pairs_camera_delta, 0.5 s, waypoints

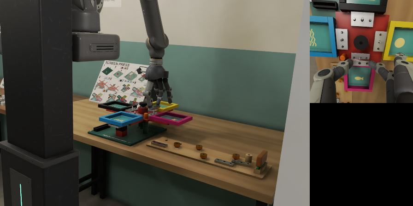R -2 -5 1441, -5 97 22, 55 -16 82, 44, tips 0 -36 176, 30 103 173, 0 31 178, -30 95 176. Base. Camera 1267, 5 -97 -22

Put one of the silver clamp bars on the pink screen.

position x=-1 y=+3 z=+1 rotation rx=+0.2 ry=-0.2 rz=+0.1 grip=-15 thumb thumb_x=+0 thumb_y=+11 thumb_z=-3 index index_x=+0 index_y=+6 index_z=-4 middle middle_x=+0 middle_y=-16 middle_z=-4 ring ring_x=+0 ring_y=+0 ring_z=+0
